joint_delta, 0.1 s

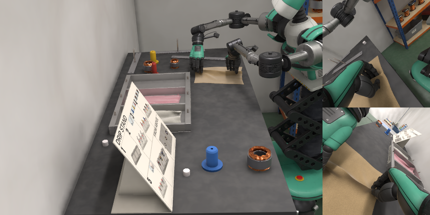R joints 96 58 -79 97 109 -63 -41, 555 -172 31, 1 1 -100, 28 96 2, 0, tips 15 40 124, 21 51 126, 3 49 125, -13 47 122, -28 48 109. L joints 104 23 -92 109 103 -53 -25, 371 -119 14, 0 -2 -100, 28 96 -2, 10, tips 18 -46 117, 21 -70 124, 4 -72 124, -12 -76 122, -28 -78 109. Torso joints 142. Base. Camera 993 1749 845, -9 -88 -46, -99 14 -7

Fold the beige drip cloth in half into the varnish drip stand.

R500500500499500500500500t505535482i498480491m502490495r500500500l500501500 L499500497499498498499515t498518506i500499500m500498501r500500500l500500500 B500500500
